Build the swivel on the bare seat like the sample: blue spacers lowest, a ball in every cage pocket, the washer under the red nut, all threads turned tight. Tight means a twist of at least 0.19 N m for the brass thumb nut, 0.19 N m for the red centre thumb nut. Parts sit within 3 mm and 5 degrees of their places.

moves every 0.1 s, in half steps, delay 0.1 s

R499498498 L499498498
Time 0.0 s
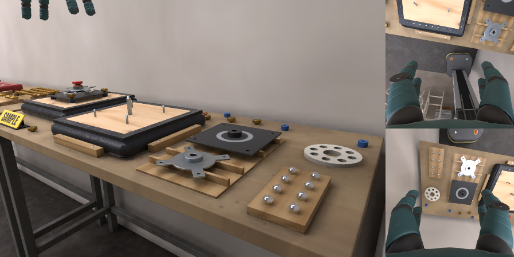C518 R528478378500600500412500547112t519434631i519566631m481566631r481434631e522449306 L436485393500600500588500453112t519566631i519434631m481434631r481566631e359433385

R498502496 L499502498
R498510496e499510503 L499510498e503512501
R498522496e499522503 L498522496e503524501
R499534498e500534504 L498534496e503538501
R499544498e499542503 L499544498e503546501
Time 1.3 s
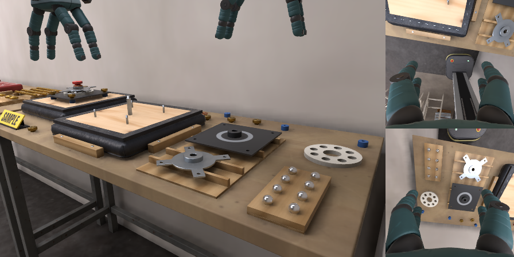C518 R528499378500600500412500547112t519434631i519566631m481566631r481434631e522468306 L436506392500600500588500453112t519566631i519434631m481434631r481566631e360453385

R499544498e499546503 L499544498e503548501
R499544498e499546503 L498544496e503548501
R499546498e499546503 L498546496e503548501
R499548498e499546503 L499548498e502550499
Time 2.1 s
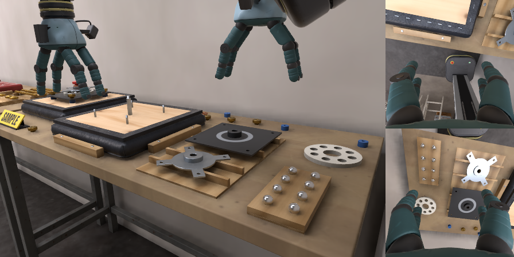C518 R528517378500600500412500547112t519434631i519566631m481566631r481434631e522486306 L436524392500600500588500453112t519566631i519434631m481434631r481566631e359470385

R499548498e499548503 L499548498e503550501
R499546498e499548503 L499546498e503550501
R499540498e500546504 L499540498e503548501
R499528498e500538504 L499528498e503538501
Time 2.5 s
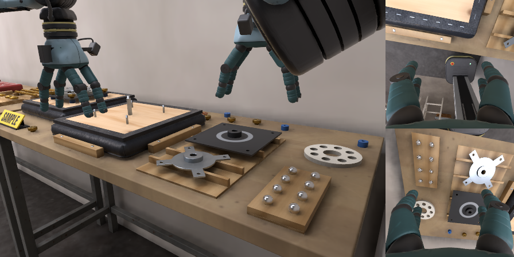C518 R528525378500600500412500547112t519434631i519566631m481566631r481434631e522495306 L436533393500600500588500453112t519566631i519434631m481434631r481566631e359479385

R498516496e500522504 L499516498e503524501
hold
hold
hold
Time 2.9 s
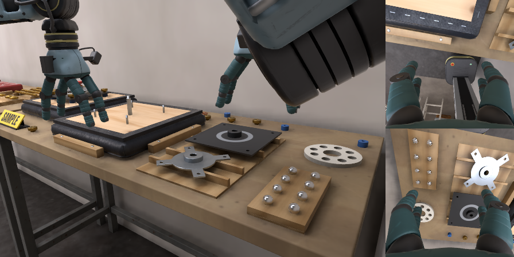C518 R528529378500600500412500547112t519434631i519566631m481566631r481434631e522500306 L436536393500600500588500453112t519566631i519434631m481434631r481566631e359484385

hold
R488502512500506500500t500507500i500493500m500493500r500507500e499492512
R476506527500516500500t500512500i500488500m500488500r500512500e493486523
R456510548500538500500t500512500e473484540
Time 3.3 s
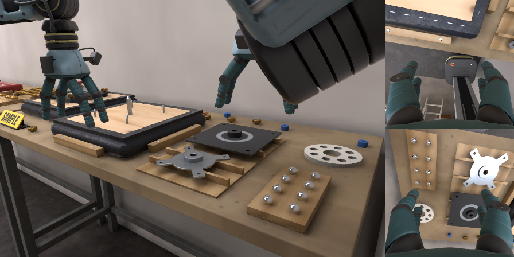C518 R527530379500600500413500549109t519438631i519563632m481563632r481437632e522500307 L436537392500600500588500453112t519566631i519434631m481434631r481566631e359484385

R443512561502558499500t500511499i500489499m500489499r500511499e455482553
R438512565502564499500t500511500i500489500m500489500r500511500e444482558
R442510559502560499500t500511500i500489500m500489500r500511500
R456508546502542499500t500512500i500488500m500488500r500512500
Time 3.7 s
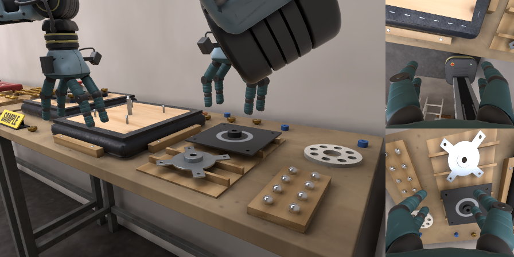C518 R517532391500600499434501575080t519453631i519549631m481549631r481451631e515496315 L436537393500600500588500453112t519566631i519434631m481434631r481566631e359484385

R468506531502524499500t500512500i500489500m500489500r500511500
R484502517502510499500t500512500i500489500m500489500r500511500
Rt500512500i500488500m500488500r500512500
R499500498t500510500i500488500m500488500r500512500
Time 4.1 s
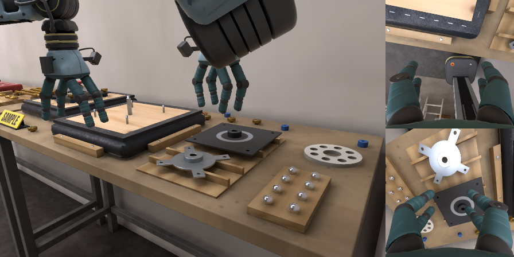C518 R512533396500600499446501584054t519467631i519537631m481537631r481463631e509494321 L435537393500600500588500453112t519566631i519434631m481434631r481566631e359484385

Rt500505500i500490500m500490500r500510500
Rt500503500i500494500m500494500r500505500
Rt500504499i500496499m500496499r500504499
Rt500509498i500489497m500489497r500511497
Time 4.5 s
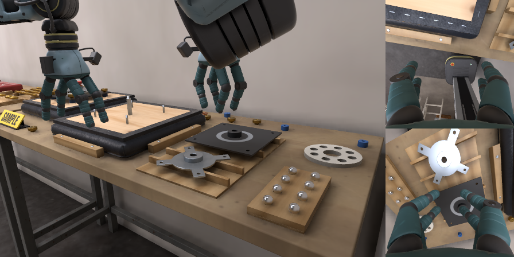C518 R512533396501600500446500584036t519474631i519526631m481526631r481473631e508494321 L436537393500600500588500453112t519566631i519434631m481434631r481566631e359484385

Rt500501500i500499500m500499500r500502500
R500498496
Rt500496501
hold
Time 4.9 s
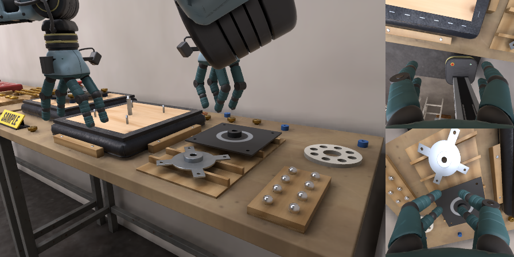C518 R512533396501600500446500584030t519477631i519523631m481523631r481477631e509494321 L436537393500600500588500453112t519566631i519434631m481434631r481566631e359485385

Rt500499500
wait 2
B502501499
B507505498
B515510496
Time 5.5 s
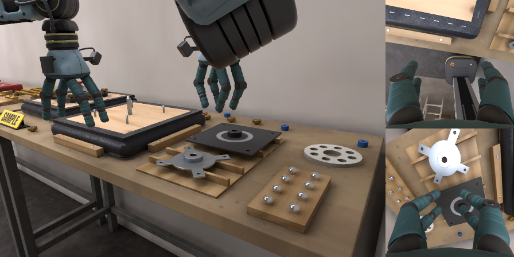C518 R512533396500600500446500584033t519476631i519525631m481525631r481476631e509494321 L436536393500600500588500453112t519566631i519434631m481434631r481566631e360485386

B524514493
B532519491
B538523489
B543526488
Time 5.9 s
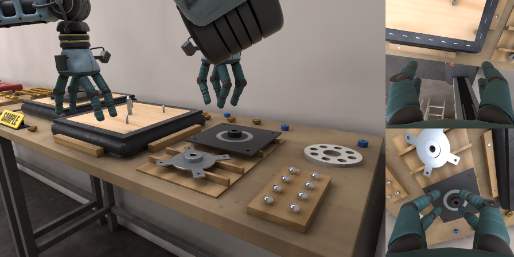C518 R515533410500600500449500586033t519476631i519525631m481525631r481476631e509494336 L438537409500600500587500451112t519566631i519434631m481434631r481566631e362485404

L498498496 B547529487
B550531485
B552532484
B553532485
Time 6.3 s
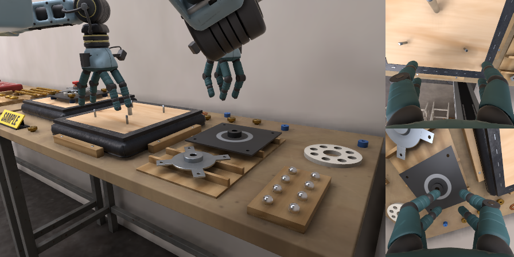C518 R518533429501600500452500588033t519476631i519525631m481525631r481476631e509494352 L442537430500600500585500447112t519566631i519434631m481434631r481566631e365485425

B552531485
B550530486
R500498493 B547528487
B543526488
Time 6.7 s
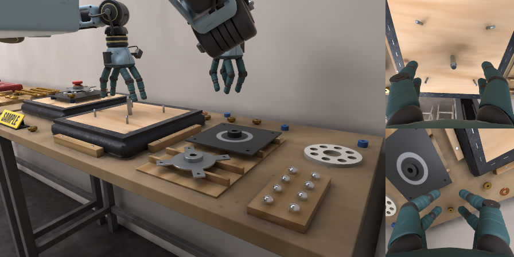C518 R524533451500600500456500590033t519476631i519525631m481525631r481476631e511494374 L447537456500600500582500443112t519566631i519434631m481434631r481566631e370485454

B537523489
B530519491
B523514493
B516509495
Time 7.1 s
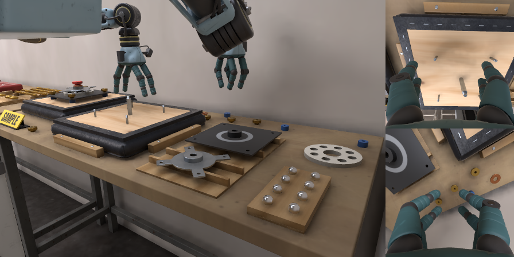C518 R528533466500600500459501591033t519476631i519525631m481525631r481476631e514494390 L452537474500600500581500441112t519566631i519434631m481434631r481566631e375484475

B507504498
hold
hold
hold
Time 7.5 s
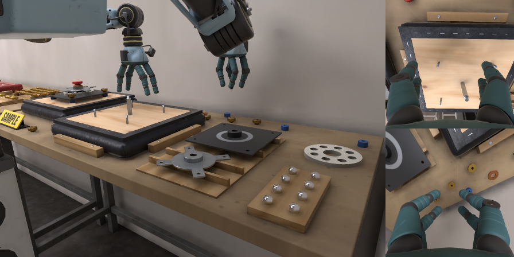C518 R529533468500600500459500591033t519476631i519525631m481525631r481476631e514494394 L453537476500600500580500440112t519566631i519434631m481434631r481566631e376485480

hold
hold
hold
hold
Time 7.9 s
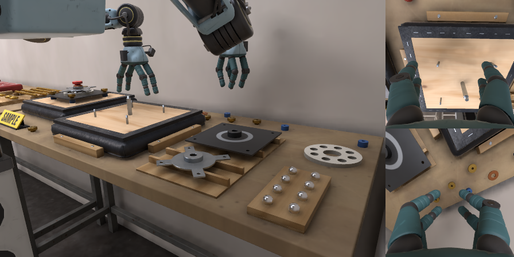C518 R529533468500600500459500591033t519476631i519525631m481525631r481476631e514494395 L453537476500600500580500440112t519566631i519434631m481434631r481566631e376485480

hold
R515502483
R533506467502504499500
R564512444503510498500
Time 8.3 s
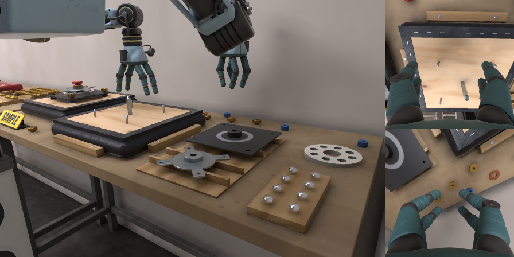C518 R530533467501600500460500591033t519476631i519525631m481525631r481476631e515494394 L453537476500600500580500440112t519566631i519434631m481434631r481566631e376485480

R586516424504518495500
R602518408503528491500
R609520401502534489500
R612522399501538487500
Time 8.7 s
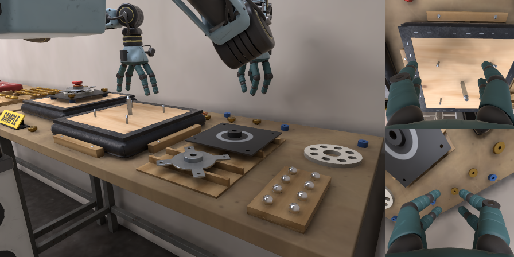C518 R546536453504600502472499596033t519476631i519525631m481525631r481476631e521500383 L453537476500600500580500440112t519566631i519434631m481434631r481566631e376485480

R615522399501538487500
R614522400500540486500
R614520400500540486500
R612522399500540486500
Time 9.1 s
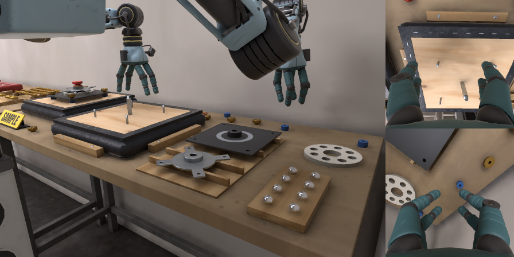C518 R567541435513599501496500600033t519476631i519525631m481525631r481476631e527503369 L453537476500600500580500440112t519566631i519434631m481434631r481566631e376485480

R614524400500538486500
R613528403497536485500
R610534410497534488500
R599544425498526489500
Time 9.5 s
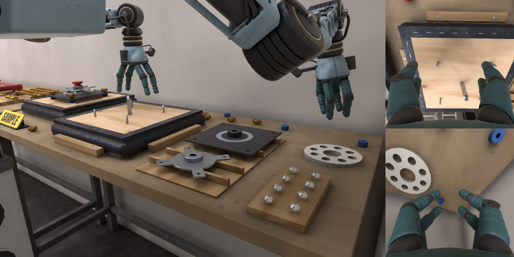C518 R589546417520598496520500598033t519476631i519525631m481525631r481476631e532502359 L453537476500600500580500440112t519566631i519434631m481434631r481566631e376485480

R581550445498516494500
R556546464499506496500
R534536482
R514520493
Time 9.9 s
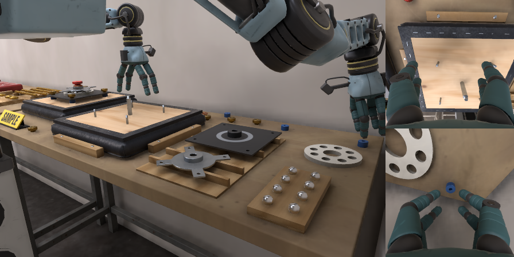C518 R603554407523597493530500596033t519476631i519525631m481525631r481476631e534499359 L453537476500600500580500440112t519566631i519434631m481434631r481566631e376485480

R504508499
hold
hold
hold
hold
